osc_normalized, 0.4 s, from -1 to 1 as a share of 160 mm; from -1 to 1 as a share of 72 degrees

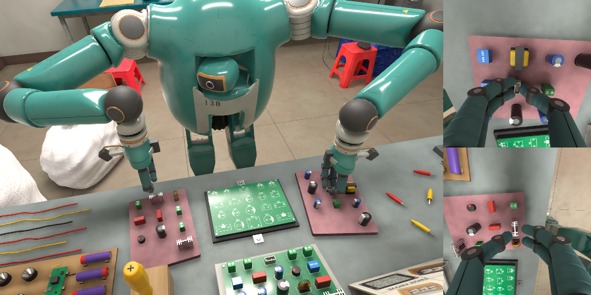R 347 -246 92, -1 -1 -100, -100 -9 1, 14, tips 0 -16 145, 12 15 146, -12 15 146. L 414 227 29, 0 0 -100, 98 -19 0, 4, tips 0 11 145, 12 -10 146, -12 -10 146. Base. Camera 808 -127 594, -73 11 -67, 19 98 -4

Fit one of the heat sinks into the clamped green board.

[0.000, 0.000, 0.000, 0.000, 0.000, 0.000, 0.76, 0.000, 0.000, 0.000, 0.000, 0.000, 0.000, 0.000, 0.000, 0.000, 0.000, 0.000, 0.050, 0.000, 0.000, 0.000, 1.00, 0.000, 0.000, 0.000, 0.000, 0.000, 0.000, 0.000, 0.009, 0.004, 0.000, 0.000, 0.000]
